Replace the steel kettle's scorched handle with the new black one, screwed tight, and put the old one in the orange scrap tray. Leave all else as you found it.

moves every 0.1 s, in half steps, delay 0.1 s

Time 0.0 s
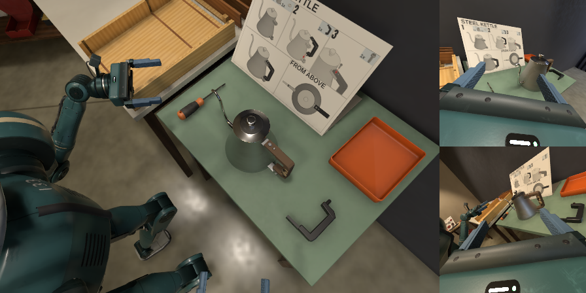C567 R492643246510508599594533488110e431688180 L445645365599506508508507401110e345688322

hold
R500496500 L500496500
R500484500e500484500 L500484500e500484500
R500468500e498466500 L500468500e500466498
R500456500e500456500 L500454500e500456500
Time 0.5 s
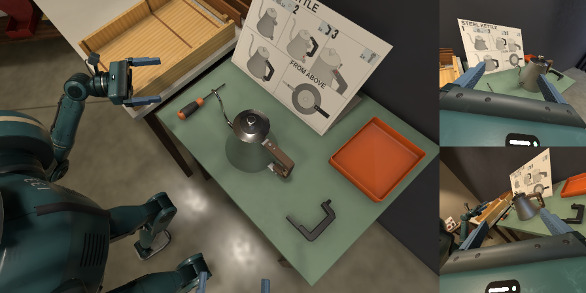C567 R492641246510508599594533488110e432687180 L445643365599506508508507401110e346687323

R500448500e507456496 L500448500e502456508
R500448500e509456496 L500450500e502458508
R500456500e502458500 L500456500e500458502
R500460500e499458502 L500458500e500458498
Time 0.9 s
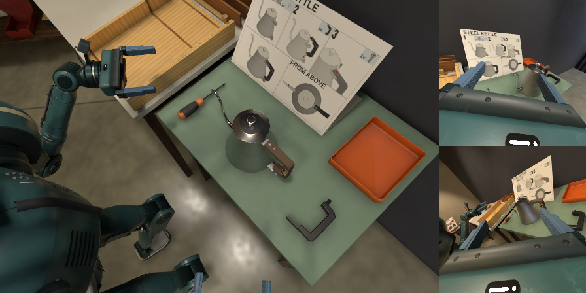C567 R492629246510508599594533488110e433675179 L445631365599506508508507401110e346676324

R500460500e498458500 L500460500e500458498
R500458500e500458500 L500460500e500458500
R500460500e500460500 L500460500e500460498
R500468500e493460504 L500466500e498460492
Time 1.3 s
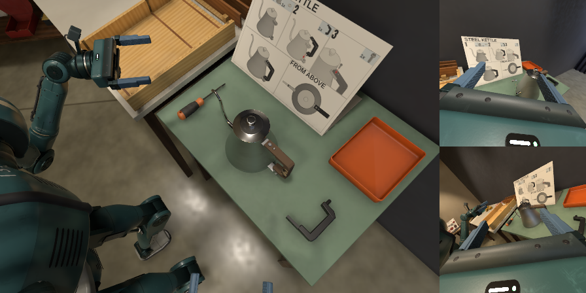C567 R492620246510508599594533488110e433666179 L445622365599506508508507401110e346666324

R500482500e487470505 L500482500e497470488
hold
hold
hold
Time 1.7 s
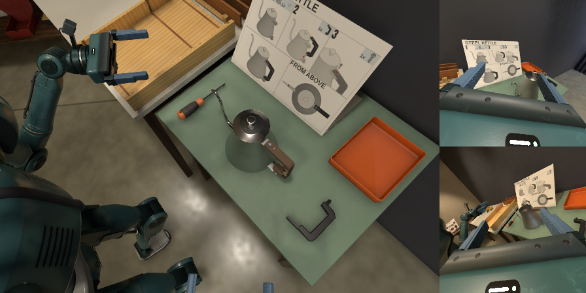C567 R492618246510508599594533488110e431662180 L445620365599506508508507401110e345663322

hold
hold
B500499501
B501496505
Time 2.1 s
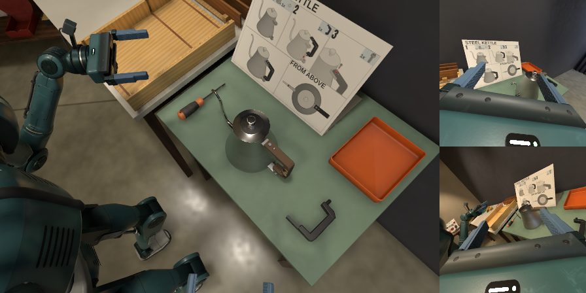C567 R492618246510508599594533488110e431662180 L445620365599506508508507401110e346663322

B503491510
B504487514
B505483519
B506479523
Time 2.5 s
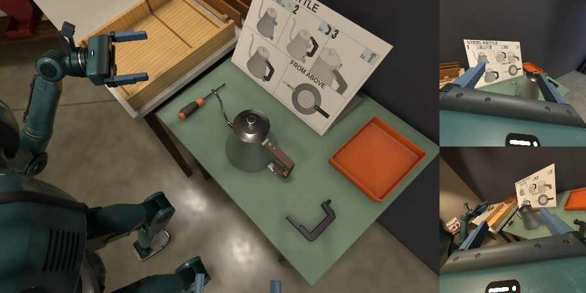C567 R497618246506508600594533492110e439662178 L444620363599506512512507401110e347663316

B507476527
B508473530
B509470534
B510468537
